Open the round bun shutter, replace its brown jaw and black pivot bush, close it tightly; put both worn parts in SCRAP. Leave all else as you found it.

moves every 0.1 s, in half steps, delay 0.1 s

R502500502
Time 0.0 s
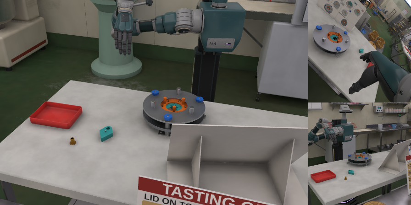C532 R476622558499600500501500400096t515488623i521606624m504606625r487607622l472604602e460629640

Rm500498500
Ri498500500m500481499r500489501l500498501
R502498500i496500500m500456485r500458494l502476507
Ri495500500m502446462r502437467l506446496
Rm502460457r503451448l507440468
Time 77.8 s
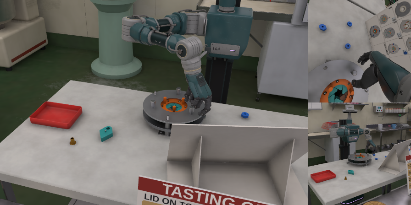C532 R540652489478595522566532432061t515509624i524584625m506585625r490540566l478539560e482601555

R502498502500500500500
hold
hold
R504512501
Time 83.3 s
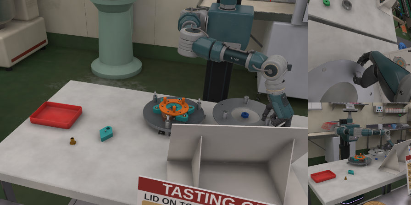C532 R609662473477594525567534434043t515519624i524577625m507577625r490543556l478542551e538604526

R504536499e510530500
R502522502503498504500e508514501
R503516504
R500506502
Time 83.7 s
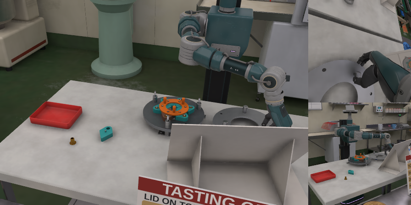C532 R610670473477594525567533434044t515519624i524577625m507577625r490543556l478542551e540612526

hold
hold
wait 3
R499494504t503533490
hold
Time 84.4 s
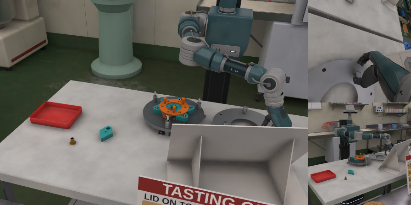C532 R610671472477594525567534434043t515519624i524577625m507577625r490543556l478542551e540613526

R499496504
hold
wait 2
R501498504500500500500t503526494i498486498m499487497
R501496504t501509499i499495500m500495500
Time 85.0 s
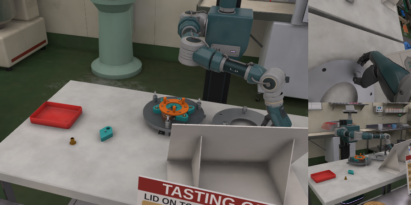C532 R610671473477594525567534434044t515518624i524577625m507577625r490543556l478542551e539613526

Rt500499500i500501500m500501500
R500496502t500499500i500501500
Rt500499500i500502500m500501500
R500496502t500498500i500502500m500502500
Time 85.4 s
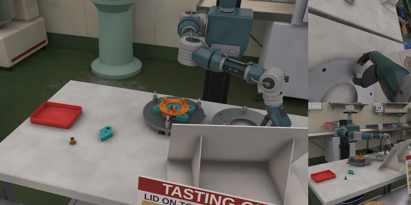C532 R610671473478594524567533434048t515516625i524579625m507579625r490543556l478542551e539613526

R500488502t500494500i500505500m500505500r500499501l500499501
R500476502t500491500i500507500m500508500r500499502
R500466502t500494500i500504500m500505500r500498506l500499504
R498456502498504500500i500501500m500501500r500499504
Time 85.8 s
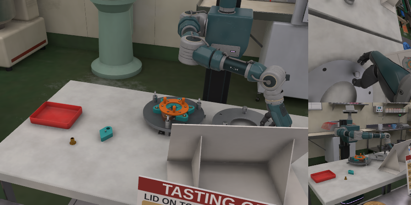C532 R610669473477594525567534434055t515512625i524583626m507583625r490543556l478541551e539611526

R496440503498510498500i500499500m500498500r500499507l501499506e492464501
R489426506498516498500t500501500r500499505e481456505
R461422511498520498500r500499503l501499504e455452510
R432430518495522497500r500500502
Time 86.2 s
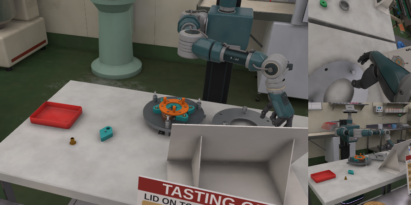C532 R609657473479595525563532430062t515508625i524585626m507585625r490541564l479540558e537604527

R411442523495524497500r500500501
R403454527495526497500
R399462527498526498500e403474539
R397470530498524498500
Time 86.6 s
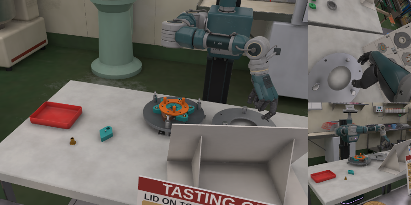C532 R595646477485596524553529420061t515509625i524585626m507585625r490540566l479539559e519597531

R397476530496524499500
R397482530496524499500
R397486528496524499500
R397488528496524499500e421498562
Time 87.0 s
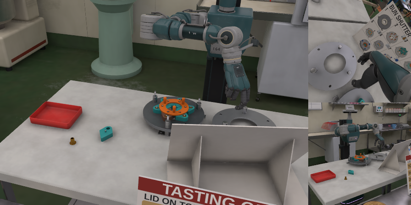C532 R571639483492597523536524410061t515509625i524585626m507585625r490540566l479539559e499594542

R397492530496524501500e424498568
R396498530496524501500e432502568
R396504530496524501500
R397510528496524501500
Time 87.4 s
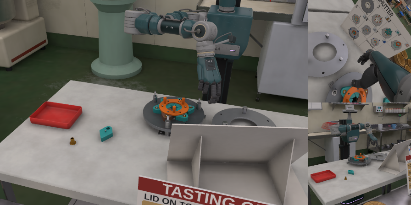C532 R549638489497598520520521404061t515509625i524585626m507585625r490540566l479539559e483594556

R403518527496524501500
R413528525496522501500
R433536522496518501500
R454544516496516503500e478516538
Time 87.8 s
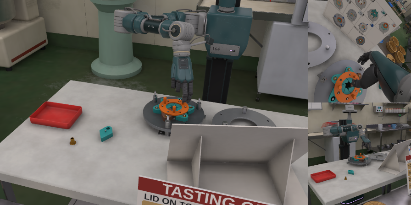C532 R529642495500599517503517402061t515509625i524585626m507585625r490540566l479539559e472598571

R477544508498510502500
R494540503498506500500
R502526502
hold
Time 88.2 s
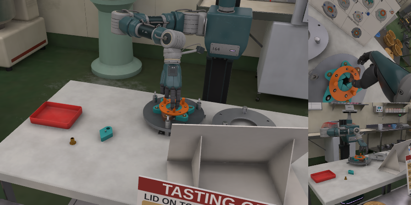C532 R522651496501599515495515401061t515509625i524585626m507585625r490540566l479539559e469602576

R502500502
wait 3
R504498501
hold
R504498499
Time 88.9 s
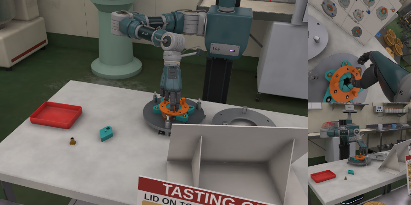C532 R522652496501599515494515401061t515509625i524585626m507585625r490540566l479539559e468603576

hold
hold
hold
R503508504t500505500i500495500m500494500
R503516504500502502500t500510500i500489500m500489500
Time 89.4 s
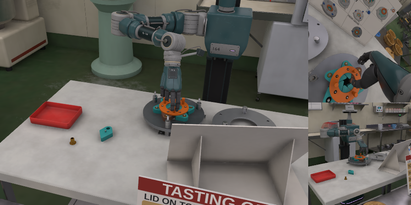C532 R522652496501599515494515401061t515509625i524585626m507585625r490540566l479539559e469603576

R503524504t500511500i500488500m500488500
R505526503t500511500i500488500m500488500
R504522501t500509500i500494500m500495500
R502516502500500500500t500503500i500495500m500496500
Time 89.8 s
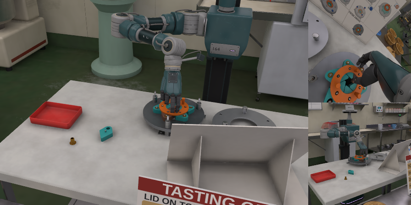C532 R522657497500599515493515401033t515522625i524570626m507570626r490540566l479539559e469604575

Ri500498500
Rt501505499i499496499m500496499r500500499l500500499
Rt500502500i500499500m500499500r499500500l500500501
Rr500500501l500500501
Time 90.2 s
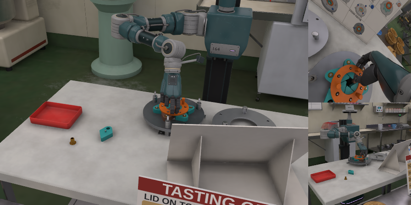C532 R522659497501599515493515401025t515526624i524566625m507566625r490540566l479539559e468605575

Rt500502500i500498500m500498500r500500501
Rt500506500i500494500m500495500
Rm500495500l500500499
Rt500505500i500495500m500495500
Rt500505500i500494500m500495500
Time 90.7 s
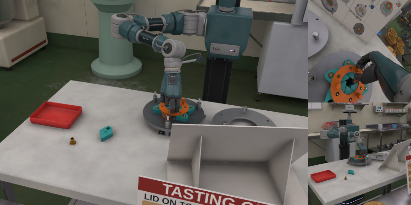C532 R522659497501599515494515401015t515532625i524561626m507562625r490540566l478539560e468605575

Rt500505500i500494500m500495500
Rt500505500i500494500m500495500
Rt500502499i500498499m500499499
R502500502t500506498i499497499m499498499r500500499
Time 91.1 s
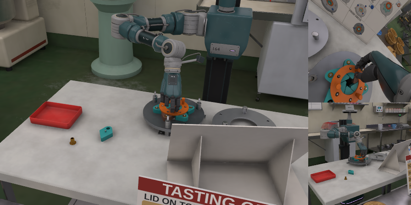C532 R522659497501599515494515401006t515535625i524556626m507557626r490540566l478539559e468605575

Rt501511496i498496498m499496498r500500497l501501498
R502498502t501513496i498495498m499494498
R502492502t501512496m500495497r500500497l501501497
R502484502i499494498m500494498r500500497
R502478502r500500497l500500498
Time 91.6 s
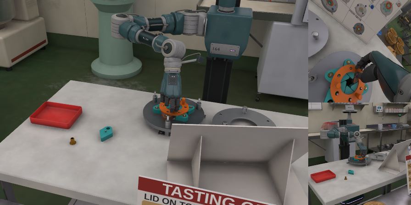C532 R522658497501599515494515401005t515536624i523556625m506557625r490540563l479540557e468605575

R502476502r500500497l500500498
R502482502
Rm500495497r500501497l500501498
hold
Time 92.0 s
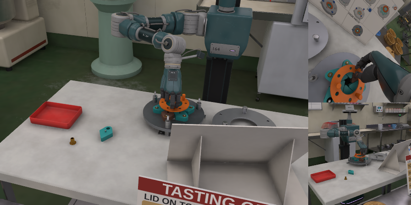C532 R522654497501599515493515401004t515537624i524556626m506557626r490540560l479540554e468604576

hold
R492480503r500501498l500501498
R477462508
R458458513
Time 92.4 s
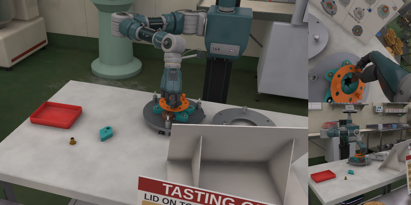C532 R522653497501599515494516401004t515537624i524556626m506557625r490541558l478541552e468603576

R442468518r499501499e482492548
R422478521e479500558
R409486526e479506566
R400496531500500502500e480512572
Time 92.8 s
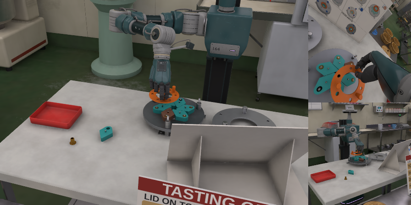C532 R512647499501599515494515401004t515537624i524556626m506557625r490542556l478542551e465602585

R398502532e483514570
R399512529e487520565
R401520529e490516562
R403532529500500502500
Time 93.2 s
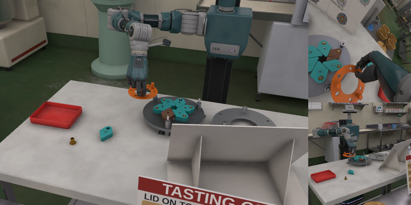C532 R488647506500599515494515401004t515537624i524556626m506557625r490542556l478542551e461605600

R405540528
R413554527
R425562523
R448566517
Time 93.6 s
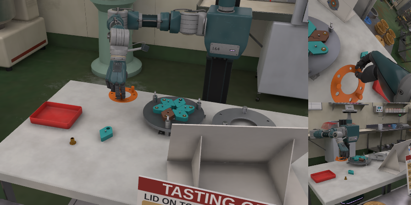C532 R468656512500599515494515401004t515537624i524556626m506557625r490542556l478542551e460608610

R467564512
R485554507498500502500
R496540503
R502528502
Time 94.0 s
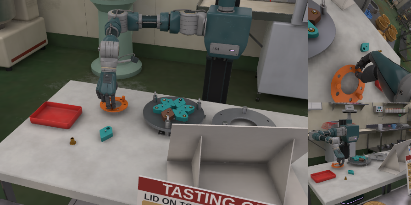C532 R460669514499599515494515401004t515537624i524556626m506557625r490542556l478542551e460611612

R504518501
R502508502
hold
hold
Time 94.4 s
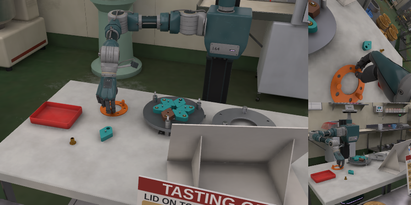C532 R460673514499599515494514401004t515537624i524555625m506557625r490542556l478542551e460612612

Rt500506499i499497499m500497499
Rt500499500i500499500m500499500
R502498502i500501500m500501500
Rt500499500i500502500m500502500
R502490502t500499500i500503500m500503500
R502482502t500498500i500503500m500503500
R504474501t500492500i500509500m500508500r500500503l501498502
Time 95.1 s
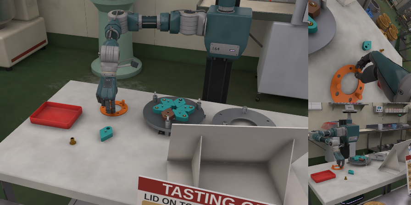C532 R459672514499599515493515401010t515534625i524558626m506560625r490542556l478542551e460612612

R504472501t500494500m500506500r500499504l500499503
R502466502r501497504l501498505
R502462502m500501500r500499505l500499504
R502472502r500499504
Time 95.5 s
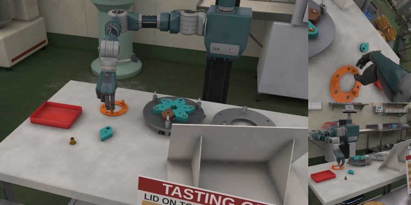C532 R460667515499599515494515401023t515528625i524566626m506566625r490541560l478540554e460611613

Rr500501503l500500502
Rr500500502
Rr500500502l501500502
hold
Rt500496501i499505501m500497498
Rt500484502i497518502m499484486
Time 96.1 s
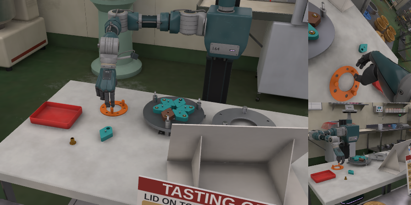C532 R460664515499599515494515401024t515528625i524567626m506566625r490540565l479540559e460611613

Rt500471500i495530500m499477467
Rt501467498i494531497m500484462
Rt500476497i494520496m501495471
Rt500488497m501499485
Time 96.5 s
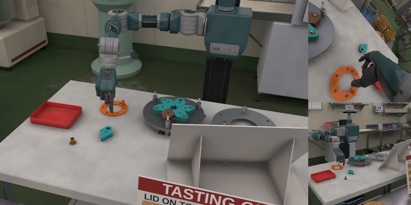C532 R460664515499599515494515401055t515500626i519597626m505543593r490540566l479540559e460611613

Rm500498493
Rm500500495
hold
R504498501t500506502i500498501m500501498
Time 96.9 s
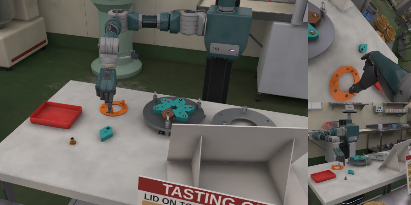C532 R460664515499599515494515401070t515488623i515605624m506542576r490540566l479540559e460611613

R518488497500494500500t500513502i500493502
R535474490498484500500t500516501i500489501
R552464483496478499500i500487501
R564464481496474499500t500509500i500489500e501490484
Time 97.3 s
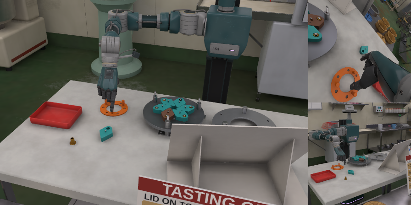C532 R461663514499599515496515401059t515497625i515600625m506543575r490540566l479540559e460610612

R577464477494468499500i500489500e502488475
R591462472494464499500t500506500i500499500e502486465
R600462469493462497500t501521498i501485500m500500498r500500499l500500499
R602464467493460497500t500501500i500497500m500500499r500500501l500499501
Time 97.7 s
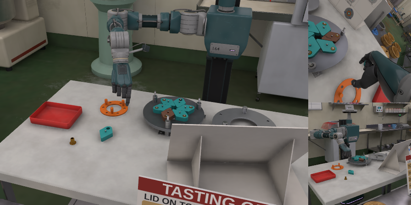C532 R475656509497599510517511402040t515509625i515585626m506543575r490540566l479540559e460608607

R602470468493460497500t500497500m500500501r500500501
R604474468495460495500m500500501l500500501
R602484468495460495500
R598498469495462495500e514496441
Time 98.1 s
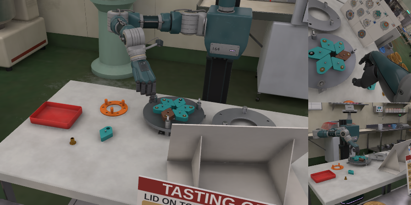C532 R496649502496600505544506410033t515513625i515581626m506543574r490540566l479539560e462607595

R573520477495468495500
R546538486495474495500
R522550496497480496500
R508546501498488498500
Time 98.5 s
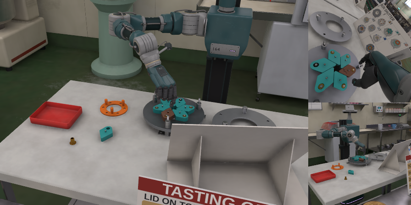C532 R513650496499600501566502425035t515512624i515582626m506543574r490540566l478539560e464607585

R502530502
R500512502500498500500
hold
hold
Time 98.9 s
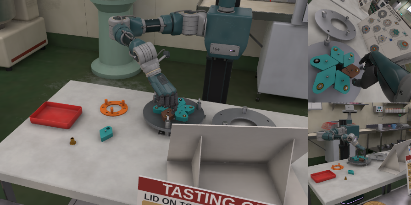C532 R514658495500600500571500430035t515512624i515582626m506543574r490540566l478539560e465610585

R502510500
R500520498498500500500
R500526498
R500522500
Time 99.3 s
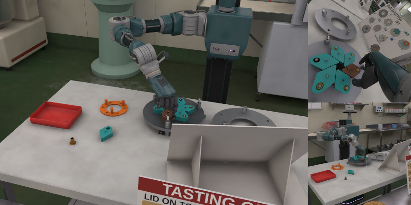C532 R514660495500600500572500430035t515512624i515582626m506543574r490540566l478539560e465611584

R502518502
R505514503
R507512505
R507508507
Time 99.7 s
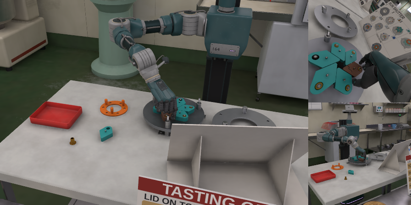C532 R514664494500600499572500430035t515512624i515582626m506543574r490540566l478539560e465613585

hold
Rt502499500
Rt503499500
hold
Rt503503500i500497499
Rt503505500i500495499
Rt502504500i500495500
